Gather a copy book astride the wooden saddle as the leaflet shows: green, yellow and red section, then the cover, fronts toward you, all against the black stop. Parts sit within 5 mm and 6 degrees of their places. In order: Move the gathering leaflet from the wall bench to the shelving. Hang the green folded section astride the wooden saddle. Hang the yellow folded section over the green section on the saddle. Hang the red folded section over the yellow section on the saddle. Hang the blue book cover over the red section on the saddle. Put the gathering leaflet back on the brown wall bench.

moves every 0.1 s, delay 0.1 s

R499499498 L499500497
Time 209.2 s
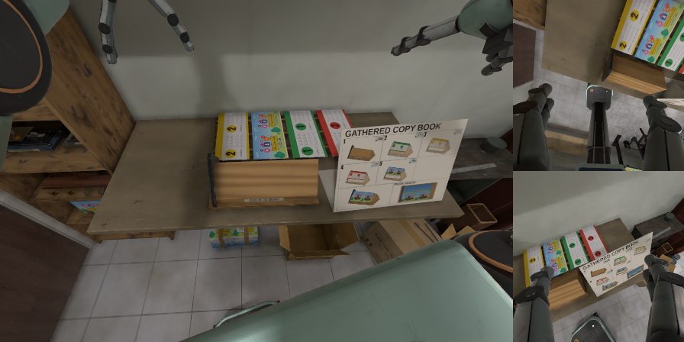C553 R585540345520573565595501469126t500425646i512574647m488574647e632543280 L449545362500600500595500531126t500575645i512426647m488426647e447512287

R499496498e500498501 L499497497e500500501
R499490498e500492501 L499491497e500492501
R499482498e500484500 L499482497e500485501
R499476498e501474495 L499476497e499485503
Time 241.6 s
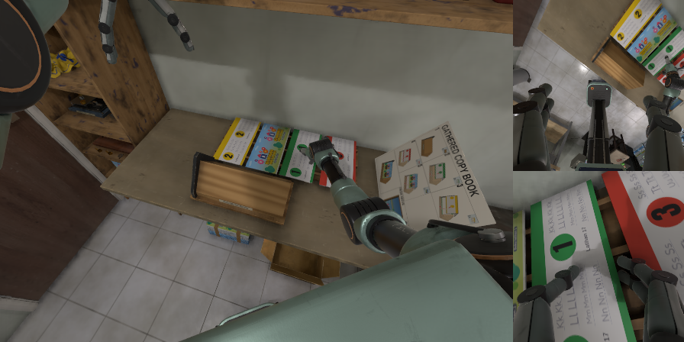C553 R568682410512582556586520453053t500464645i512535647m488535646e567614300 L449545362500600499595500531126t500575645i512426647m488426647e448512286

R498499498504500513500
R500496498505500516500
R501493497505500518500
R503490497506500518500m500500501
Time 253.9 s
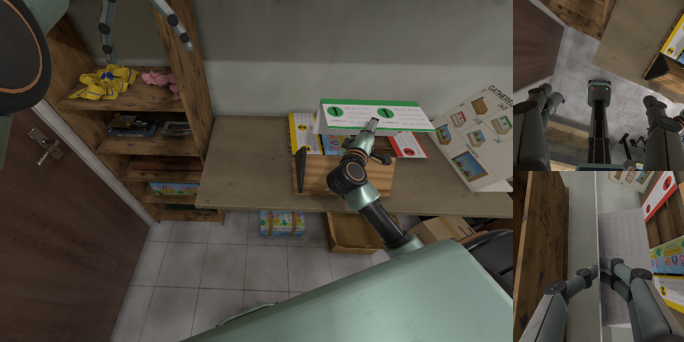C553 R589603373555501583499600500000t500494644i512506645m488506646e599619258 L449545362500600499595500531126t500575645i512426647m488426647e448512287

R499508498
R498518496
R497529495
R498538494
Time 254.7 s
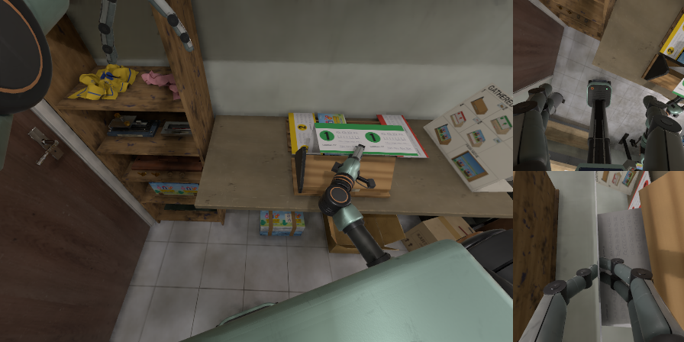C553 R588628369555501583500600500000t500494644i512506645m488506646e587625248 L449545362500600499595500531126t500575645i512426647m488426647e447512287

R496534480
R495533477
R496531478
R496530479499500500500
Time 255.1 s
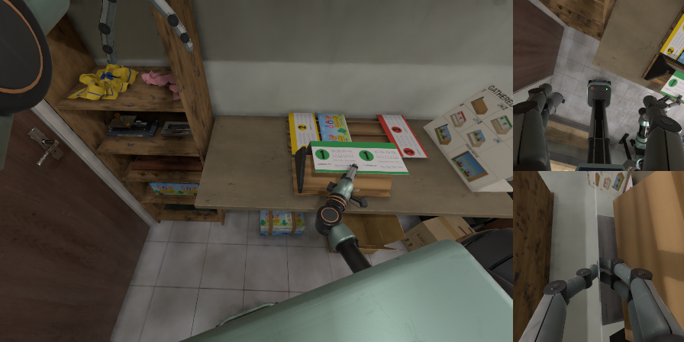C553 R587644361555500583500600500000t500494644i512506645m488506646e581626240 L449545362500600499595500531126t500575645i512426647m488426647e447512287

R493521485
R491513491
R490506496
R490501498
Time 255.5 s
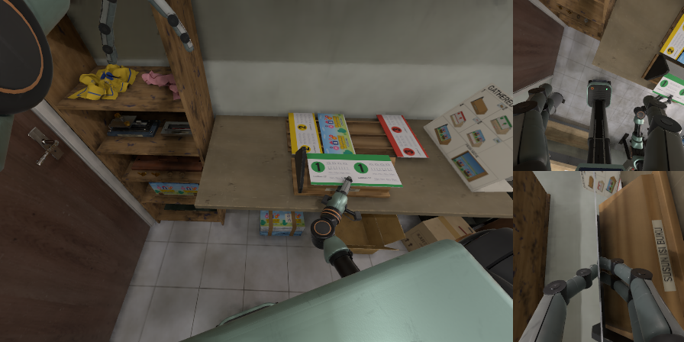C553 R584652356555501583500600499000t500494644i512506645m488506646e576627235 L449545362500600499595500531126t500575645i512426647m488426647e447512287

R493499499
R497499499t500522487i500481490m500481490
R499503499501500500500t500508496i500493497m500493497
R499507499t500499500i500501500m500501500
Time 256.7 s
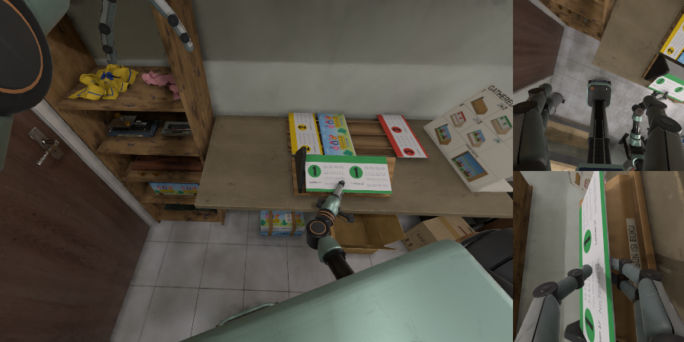C553 R582664357555514582499599484017t500482645i512518646m488515646e572628237 L449545362500600499595500531126t500575645i512426647m488426647e447512287

R500513506492500500500t500492500i500507500m500509500
R500513505492500500500t500496500i500503500m500505500
R499512504493500500500t500494500i500506500m500507500
R499510502493500501500i500505500
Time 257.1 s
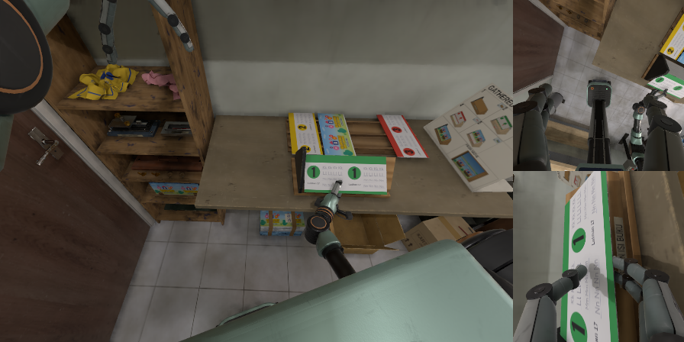C553 R582671360555524580499596472033t500474645i512525646m488524647e572629241 L449545362500600499595500531126t500575645i512426647m488426647e447512287

R500508502494500501500t500495500i500506500m500506500
R500506503495500500500t500496500i500504500
R500504501496500500500t500495500i500504500m500505500
R500503499t500495500i500504500m500504500
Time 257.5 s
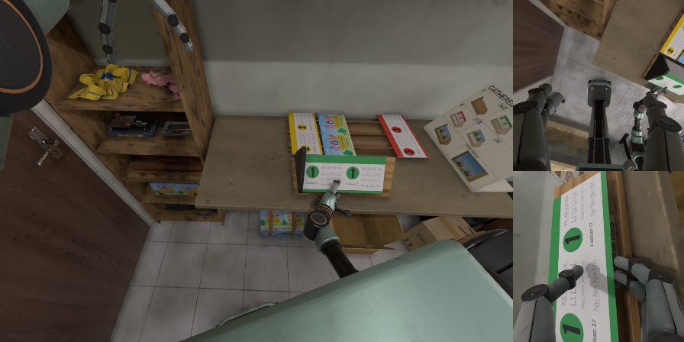C553 R582675362555530578499593464045t500469645i512531646m488530647e571629244 L449545362500600499595500531126t500575645i512426647m488426647e447512287

R500502495499500500500m500504500
R499501491m500502500
R499494483503500500500
R499486476507500500500
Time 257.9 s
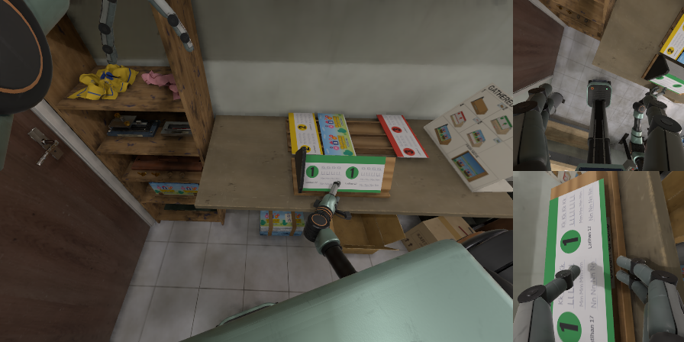C553 R582676359555532577499593463052t500465645i512534646m488534647e571629243 L449545362500600499595500531126t500575645i512426647m488426647e447512287

R498479473510500500500
R498475473512500499500
R499476478513500499500
R499481483512500499500
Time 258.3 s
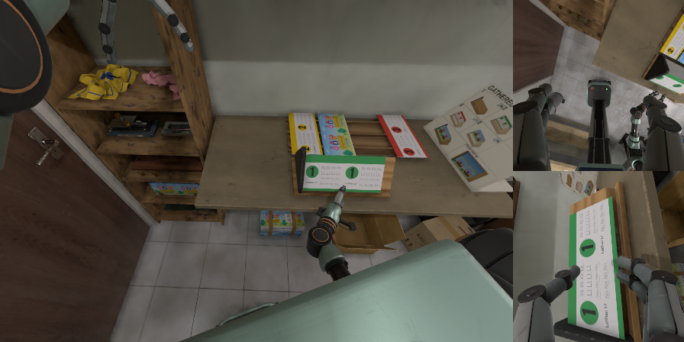C553 R581667349555520581499597477052t500465645i512534646m488534647e572626232 L449545362500600499595500531126t500575645i512426647m488426647e447512287

R499488490509500500500
R500494495505500500500
R500497497
hold
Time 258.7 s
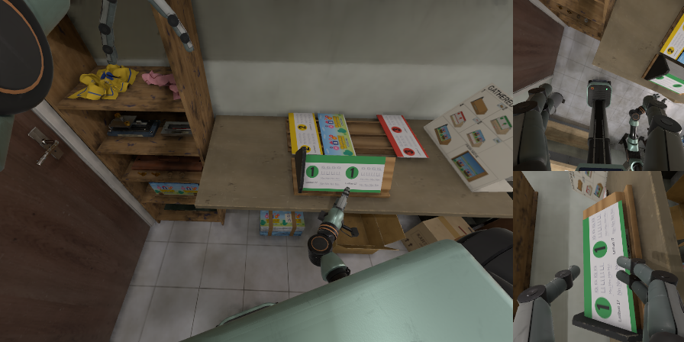C553 R581662345555511583499599488052t500465645i512534646m488534647e572625227 L449545362500600499595500531126t500575645i512426647m488426647e447512287

hold
R500499499
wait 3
R501500500
hold
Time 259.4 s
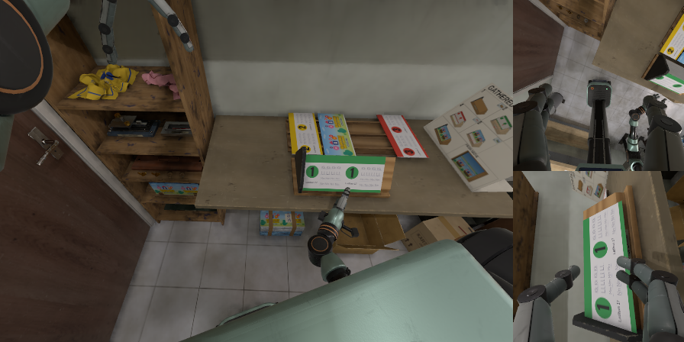C553 R581662345555511583499599488052t500465645i512534646m488534647e572625226 L449545362500600499595500531126t500575645i512426647m488426647e447512287

R500499499
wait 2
R499489497
R499477494
R500465491
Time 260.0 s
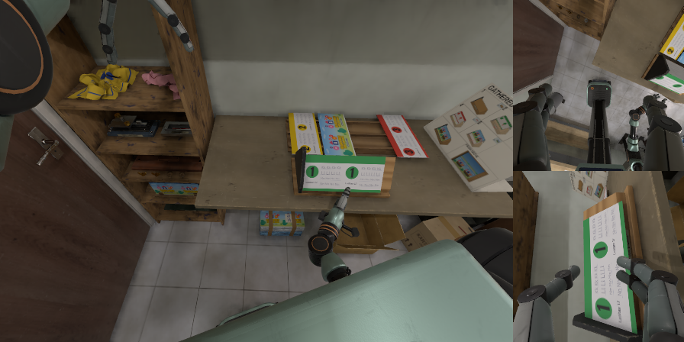C553 R581661345555510583499599488052t500465645i512534646m488534647e572625226 L449545362500600499595500531126t500575645i512426647m488426647e447512287

R500455490
R498449491501500499500
R496448493502499499500
R490448499504495498500
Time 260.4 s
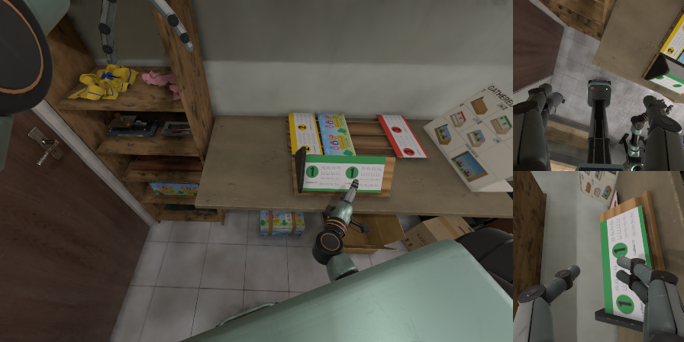C553 R581643342555511583500599488052t500465645i512534646m488534647e575621219 L449545362500600499595500531126t500575645i512426647m488426647e447512287

R483452507505491496500
R477459515507488494500
R474466520509486494500
R472473524510485493500
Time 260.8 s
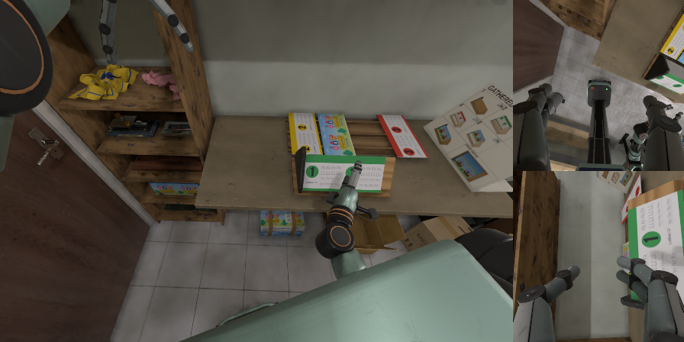C553 R574623345545503589505600494052t500465645i512534646m488534647e576620218 L449545362500600499595500531126t500575645i512426647m488426647e447512287

R471479525510484493500
R471481526509484493500
R472482525509484493500
R471483524508484493500
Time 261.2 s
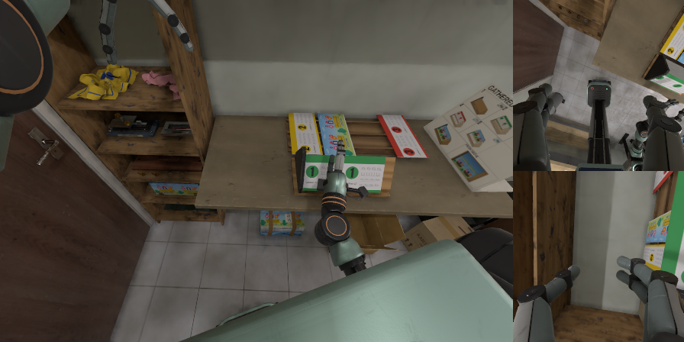C553 R561612356523486596515598511052t500465645i512534646m488534647e577623225 L449545362500600499595500531126t500575645i512426647m488426647e447512287

R470485522507483493500
R469488519505484492500
R468491517504484491500
R468493515503484489500
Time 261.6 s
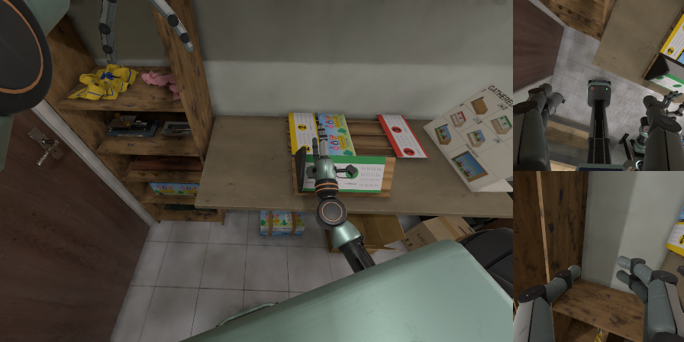C553 R548606366498475597521594525052t500465645i512534646m488534647e580626236 L449545362500600499595500531126t500575645i512426647m488426647e447512287

R469497515501484489500
R471500514500485489500
R473502513499485488500
R474505513498486487500
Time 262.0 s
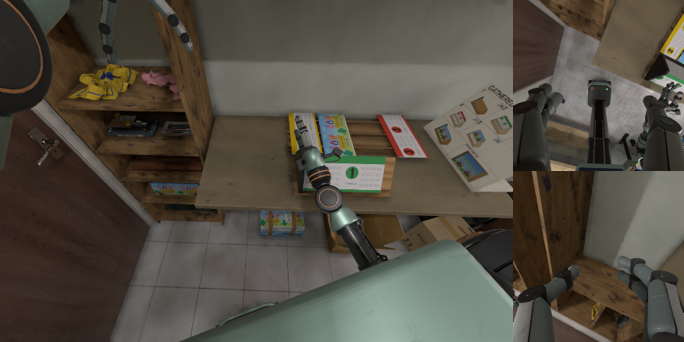C553 R534604373472475593529590533052t500465645i512534646m488534647e582627246 L449545362500600499595500531126t500575645i512426647m488426647e447512287

R477508514497487486500
R481511514496488485500
R485513514494489485500
R490515514493491485500
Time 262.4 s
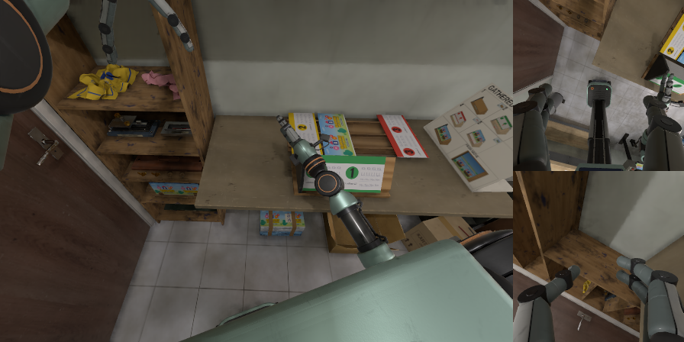C553 R523608380450487585540584537052t500465645i512534646m488534647e584626257 L449545362500600499595500531126t500575645i512426647m488426647e447512287

R494515515493493485500
R499516516492494484500
R504517516491495484500
R510517516490498484500
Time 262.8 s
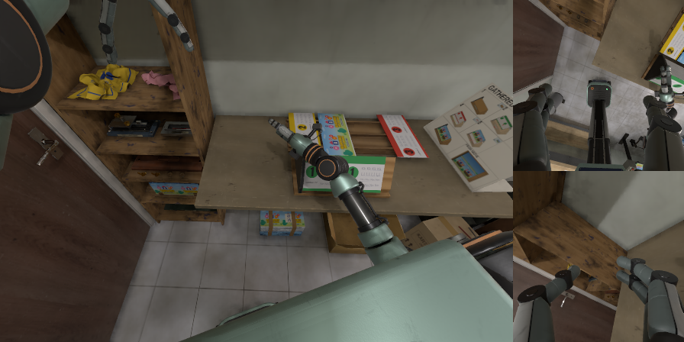C553 R520616387440509579555577533052t500465645i512534646m488534647e585624268 L449545362500600499595500531126t500575645i512426647m488426647e447512287

R514516517490499484500
R519514517489501485500
R524513516489503485500
R528511514489505485500
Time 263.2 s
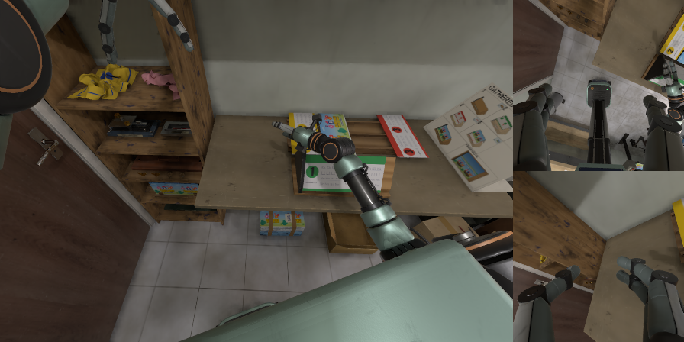C553 R527625395443534575571567523052t500465645i512534646m488534647e588620278 L449545362500600499595500531126t500575645i512426647m488426647e447512287

R532508514489506485500
R534506513489508486500
R537503512489509487500
R538501510490510488500
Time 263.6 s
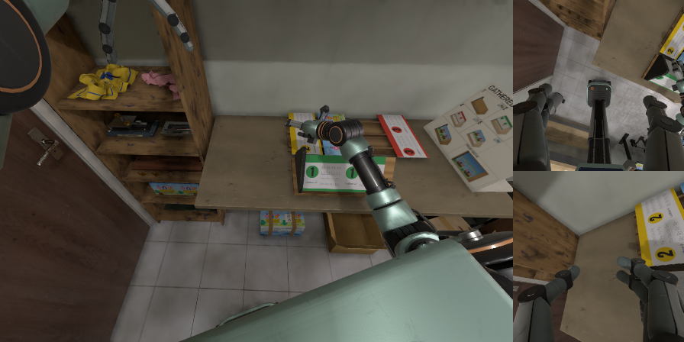C553 R541630402460557571585552506052t500465645i512534646m488534647e589616286 L449545362500600499595500531126t500575645i512426647m488426647e447512287

R540499508490511488500
R541496505490512489500
R541494503491513489500
R540492502492513490500
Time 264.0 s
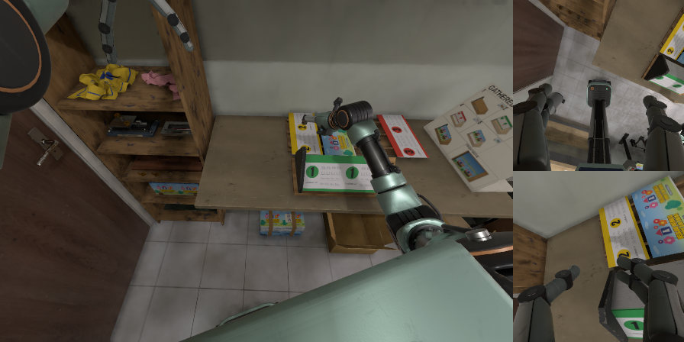C553 R559631405482573566592536485052t500465645i512534646m488534647e591611293 L449545362500600499595500531126t500575645i512426647m488426647e447512286

R537491500492512492500
R530491499494510494500
R519493498496507495500
R509496498498504497500
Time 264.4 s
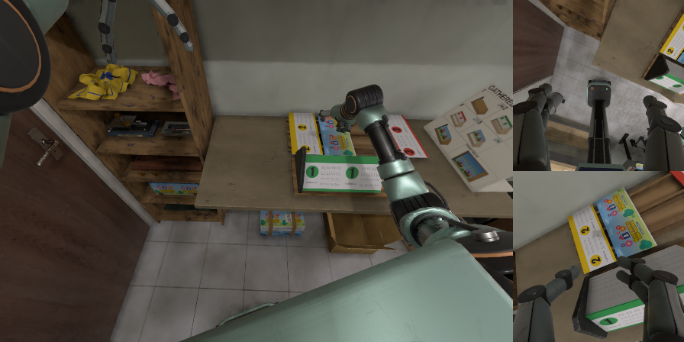C553 R576628406502581558591523466052t500465645i512534646m488534647e593606298 L449545362500600499595500531126t500575645i512426647m488426647e447512286

hold
hold
hold
hold
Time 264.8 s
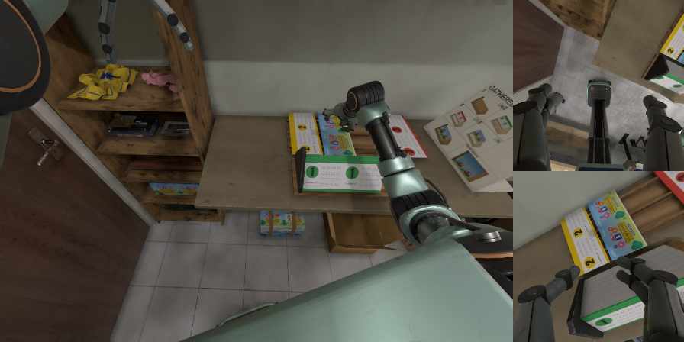C553 R578627406506582557591520462052t500465645i512534646m488534647e592605299 L449545362500600499595500531126t500575645i512426647m488426647e447512286

hold
R499498498
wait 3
B500497502
R499499498 B501488507
B502475515
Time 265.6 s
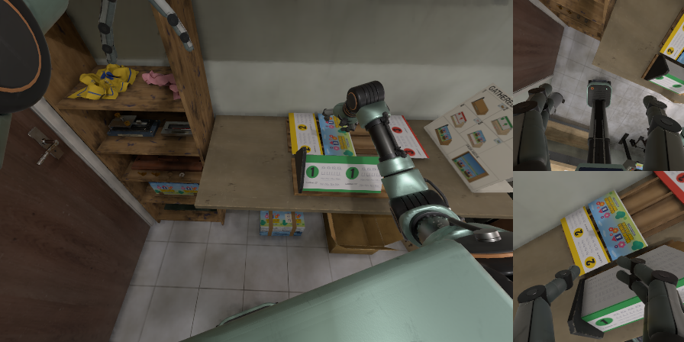C553 R578627406506582557591519462052t500465645i512534646m488534647e593605299 L449545362500600500595500531126t500575645i512426647m488426647e448512287

B503462523
B503452529
B504445533
B505439536
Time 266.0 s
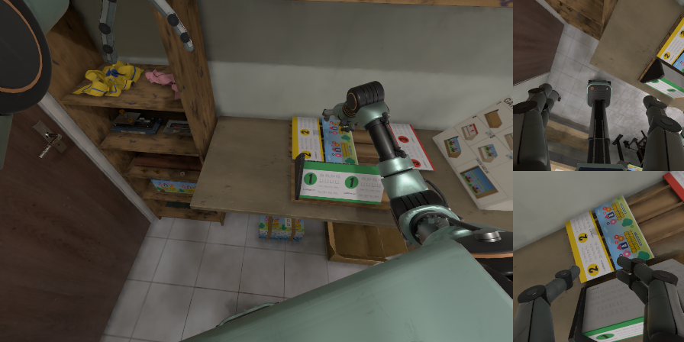C553 R578627406506582557591519462052t500465645i512534646m488534647e591605298 L449545362500600500595500531126t500575645i512426647m488426647e446512287

B506437537
B506438538
B505444535
B504450530
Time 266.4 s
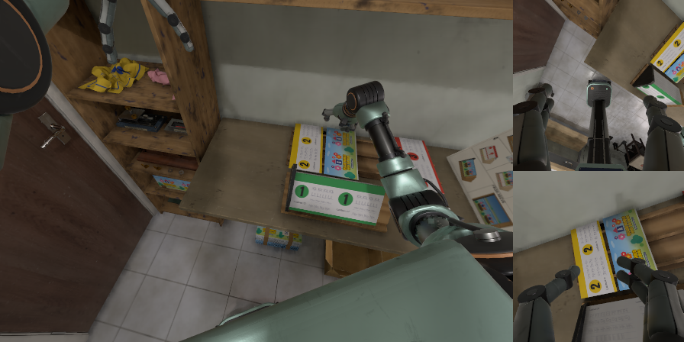C553 R578627406506582557591520462052t500465645i512534646m488534647e589605297 L449545362500600499595500531126t500575645i512426647m488426647e445512286

B503460524
B502470518
B501484511
hold
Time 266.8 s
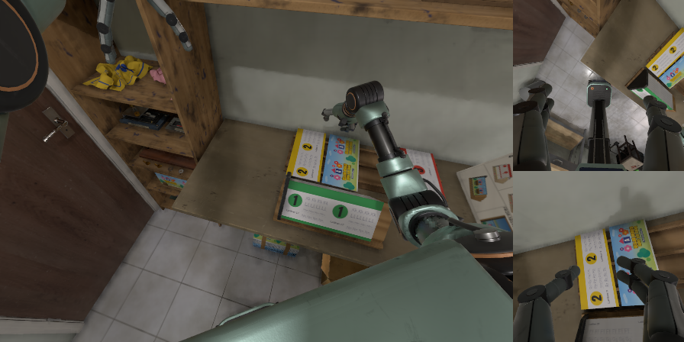C553 R577628406506582557591520462052t500465645i512534646m488534647e590606298 L448544362500600499595501531126t500575645i512426647m488426647e445511286

hold
hold
hold
hold
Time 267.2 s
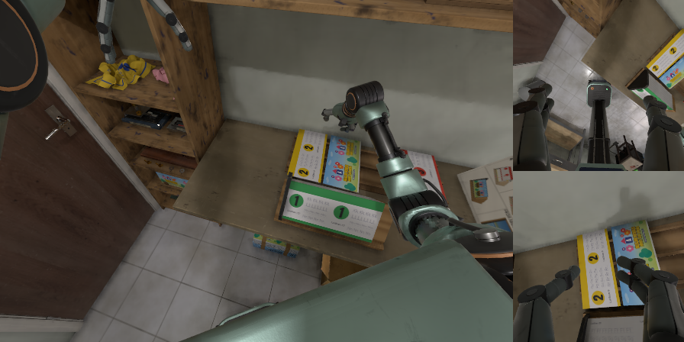C553 R578627406506582557591519462052t500465645i512534646m488534647e593606300 L449544362500600500595500531126t500575645i512426647m488426647e448512287

hold
hold
hold
hold
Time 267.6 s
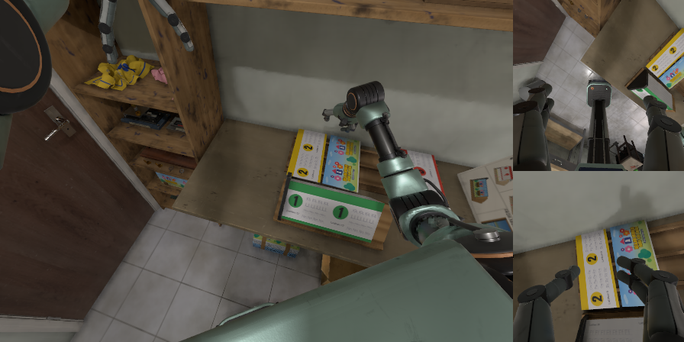C553 R578628406506582557591520462052t500465645i512534646m488534647e592605299 L449545362500600499595501531126t500575645i512426647m488426647e447512286

hold
R499503499
R500509500500501499500
R499518501500502498500
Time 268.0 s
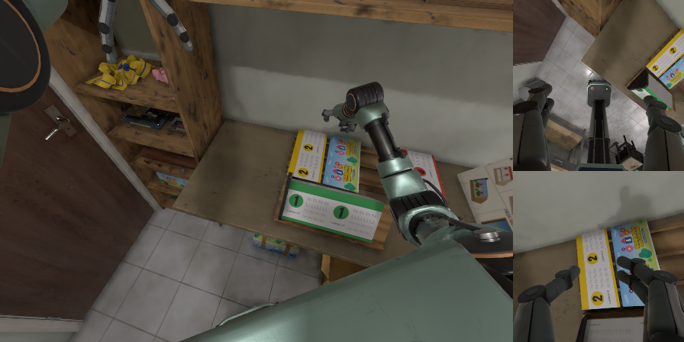C553 R578629406506582557591519462052t500465645i512534646m488534647e592606299 L449544362500600499595500531126t500575645i512426647m488426647e448512287

R497526501500502498500
R496535502500503497500
R495540503500504497500
R495545502499504497500 L499500496
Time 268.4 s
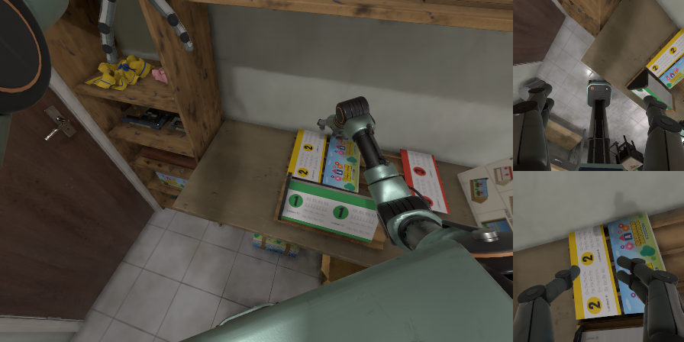C553 R577642408511582556590516458052t500465645i512534646m488534647e586610298 L449545362500600499595500531126t500575645i512426647m488426647e447512286

R496546502500504496500
R496544503500503497500
R497541502500502498500
R497532501500502498500
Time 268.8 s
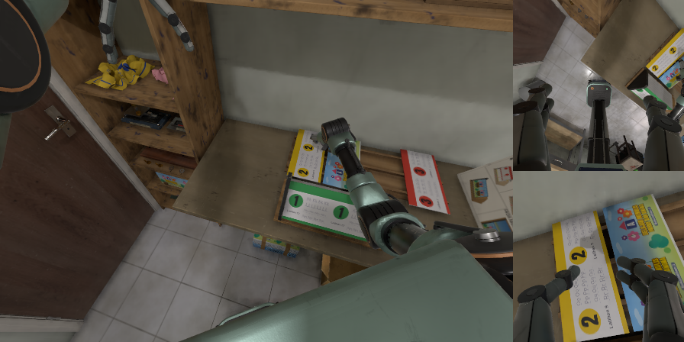C553 R576663409518582554588512454052t500465645i512534646m488534647e577614298 L449545362500600499595500531126t500575645i512426647m488426647e448512286

R497525499
R498517499
R500508499
R500502499
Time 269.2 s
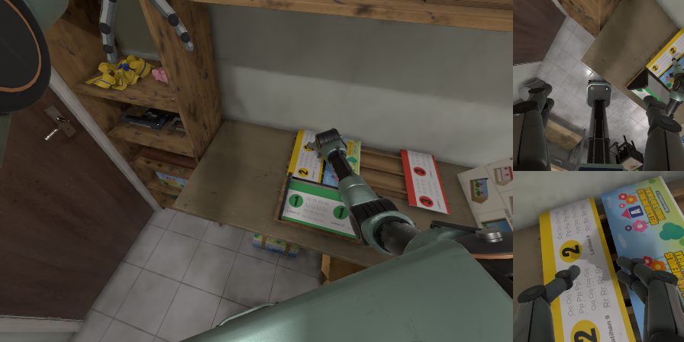C553 R575673410520582554587510453052t500465645i512534646m488534647e572614299 L449545362500600499595500531126t500575645i512426647m488426647e448512286

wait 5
R500498498
hold
hold
hold
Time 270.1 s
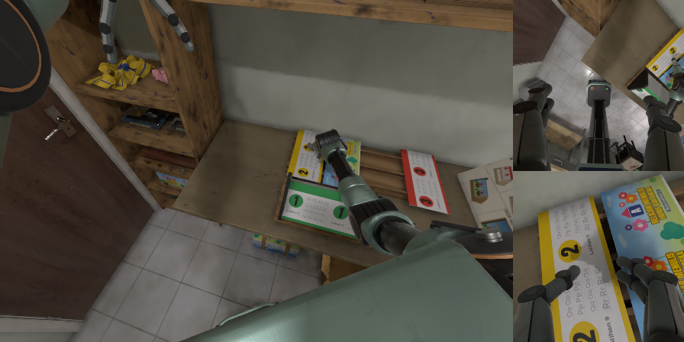C553 R575673410519582554587510453052t500465645i512534646m488534647e572614299 L449545362500600499595500531126t500575645i512426647m488426647e448512286

R500506499
R500514500501500500500
R499515500
R498513499501500502500
R494508500502500504500
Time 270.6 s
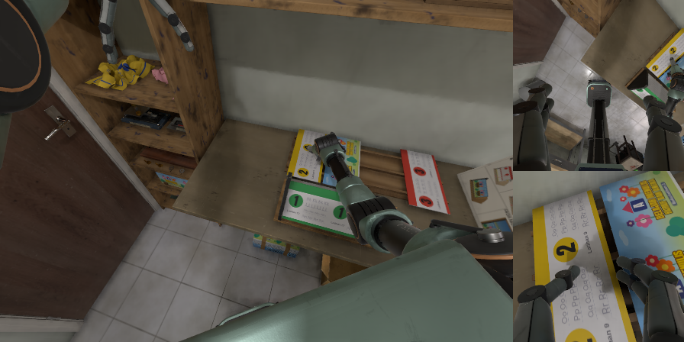C553 R575679410519582554587511453052t500465645i512534646m488534647e570613300 L449545362500600499595500531126t500575645i512426647m488426647e448512286

R491505501502500506500
R492503501502500508500
R495501500503500509500
R497499499504500510500
